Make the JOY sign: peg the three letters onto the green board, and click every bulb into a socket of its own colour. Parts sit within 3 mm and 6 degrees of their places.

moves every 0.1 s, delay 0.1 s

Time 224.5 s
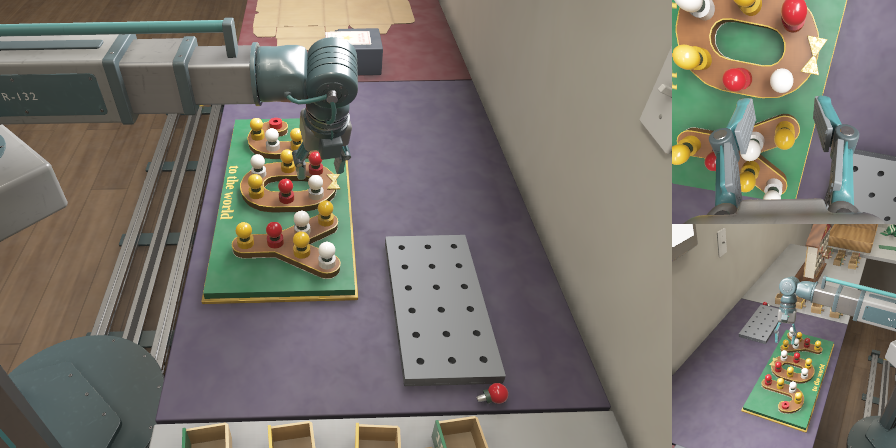C543 R495644433491595531597501525055e477591414

R537506442493501499500
R537506442493501499500
R537506443493501499500
R537507443494502498500
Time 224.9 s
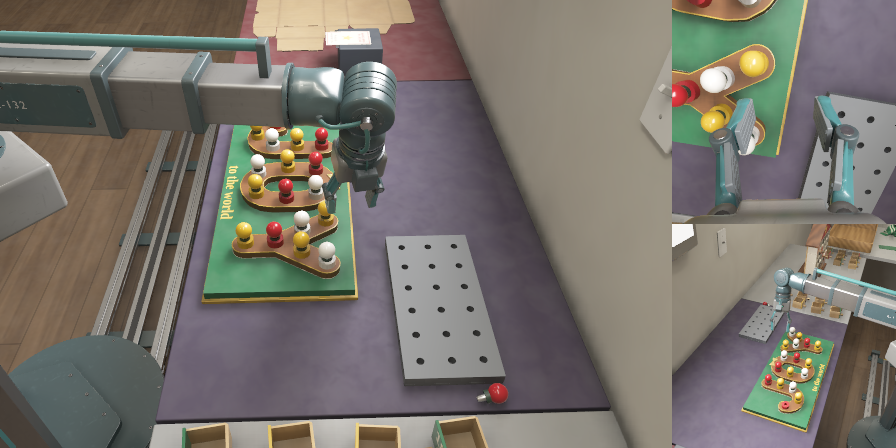C543 R508646413493597524597502523055e489591401

R537507443494502498500
R537508443494501498500
R537508443494501498500
R536509443493501498500
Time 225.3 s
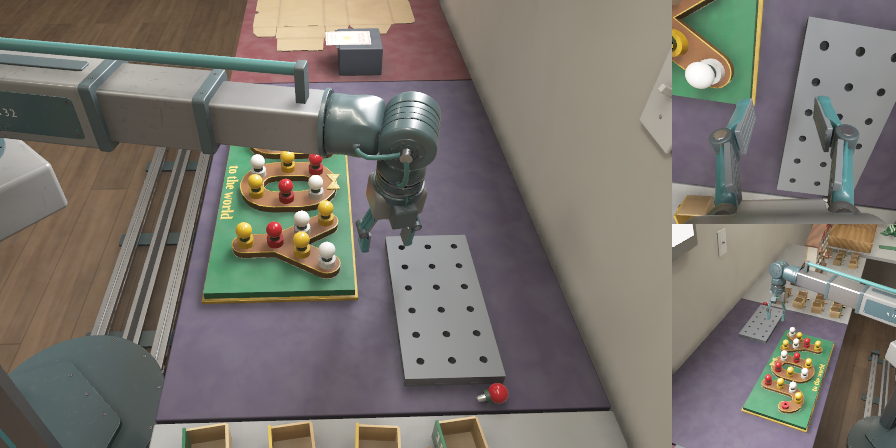C543 R523649391495599517598501522055e501593387

R536509443493501499500
R537510443493501499500
R537510443494502498500
R537511443494502498500
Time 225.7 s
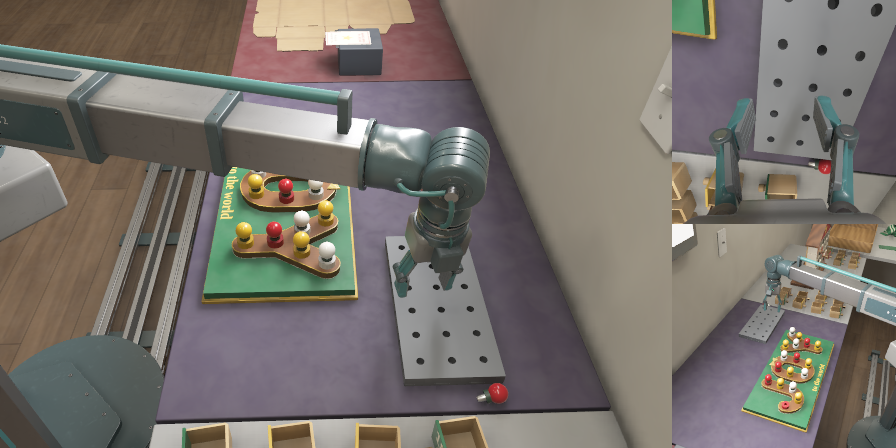C543 R534652374496599510598501520055e513595373

R536511444494501498500
R534512448494501498500
R530513453495501498500
R524513462496501499500
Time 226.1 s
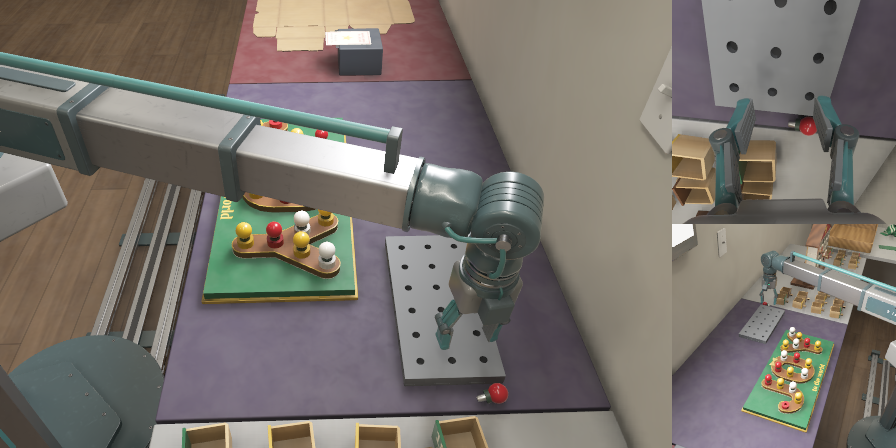C543 R547656353499600503598500518055e524599360

R517512472497500499500
R510508484
hold
hold
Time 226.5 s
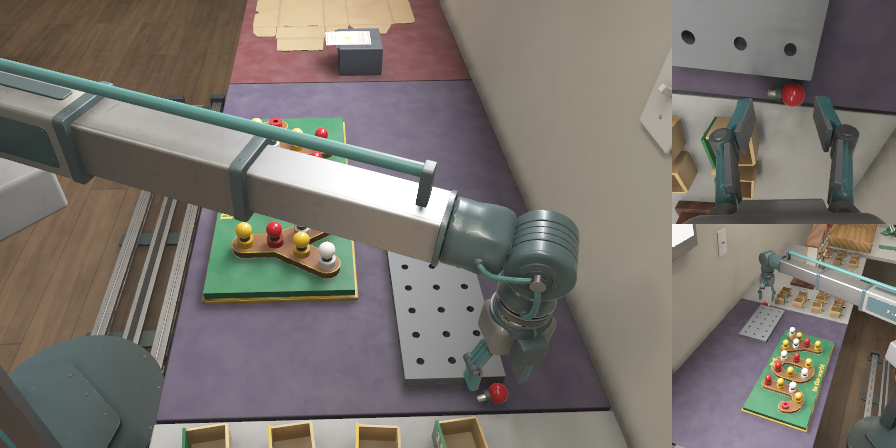C543 R552660346500600500598500518055e528602354

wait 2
R500500500
R500504500500501500500
R501511499
R501517499500502501500
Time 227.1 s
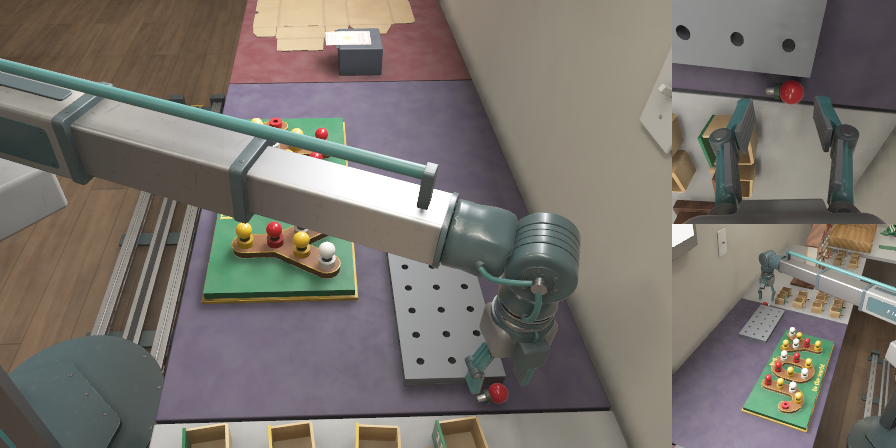C543 R552661346500600500598500518055e528603354

R501520499
R500520500
R500518500
R500514500
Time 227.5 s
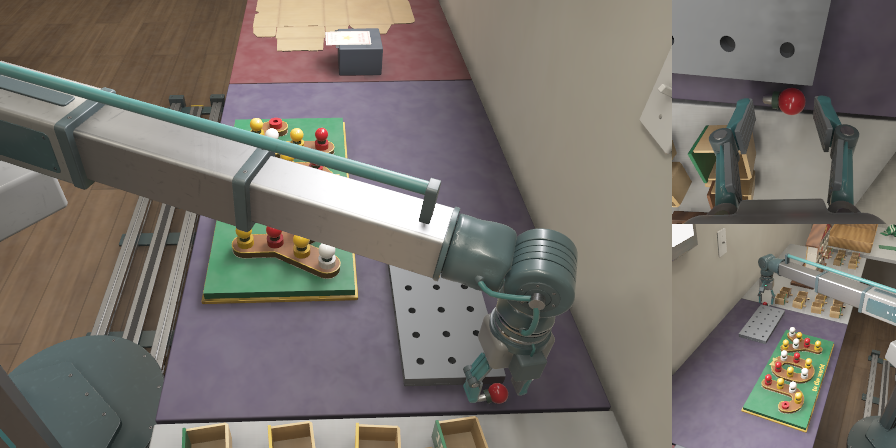C543 R552667346499600500599501516055e529609354

R500509500
hold
hold
R500501500500500499460
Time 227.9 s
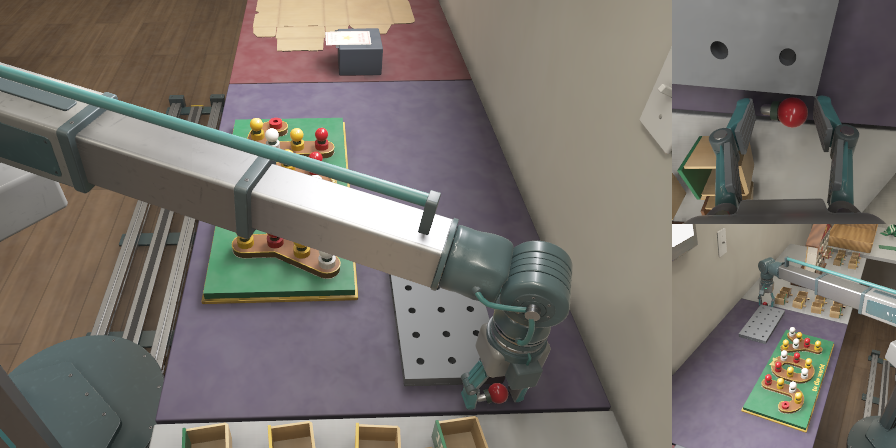C543 R552670346499600500599501516055e529611354

R500501500500500500460
R500500500500500500460
R500500500
R500500500500500500460
